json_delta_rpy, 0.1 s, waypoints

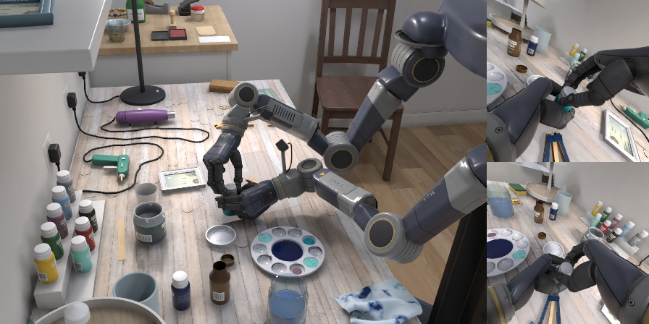R 557 -136 75, -13 31 -94, 80 60 8, 20, tips 25 29 124, 21 65 124, 6 63 122, -10 43 56, -22 42 51. L 575 -147 34, 77 -48 -41, -56 -82 -8, 0, tips 17 -38 121, 22 -54 123, 8 -50 122, -10 -43 54, -22 -42 50. Camera 693 847 768, -14 -84 -53, -99 16 2

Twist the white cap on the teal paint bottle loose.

{"right": {"position": {"x": -0.1, "y": -1.1, "z": -1.2}, "rotation": {"roll": -0.3, "pitch": 0.8, "yaw": 2.7}, "grip": 0.06, "thumb": {"thumb_x": -10.5, "thumb_y": 44.3, "thumb_z": -24.9}, "index": {"index_x": -1.1, "index_y": -22.2, "index_z": -8.6}, "middle": {"middle_x": -0.2, "middle_y": -15.8, "middle_z": -6.7}, "ring": {"ring_x": -0.1, "ring_y": 0.2, "ring_z": -0.2}, "little": {"little_x": 0.5, "little_y": -0.8, "little_z": 0.0}}, "left": {"position": {"x": 0.4, "y": 1.1, "z": 0.5}, "rotation": {"roll": 0.0, "pitch": -0.4, "yaw": -1.0}, "thumb": {"thumb_x": -2.2, "thumb_y": -36.8, "thumb_z": -21.9}, "index": {"index_x": -3.0, "index_y": 16.0, "index_z": -7.0}, "middle": {"middle_x": -3.1, "middle_y": 10.7, "middle_z": -7.1}, "ring": {"ring_x": 0.0, "ring_y": 0.3, "ring_z": 1.7}, "little": {"little_x": 0.5, "little_y": 0.0, "little_z": 0.3}}}
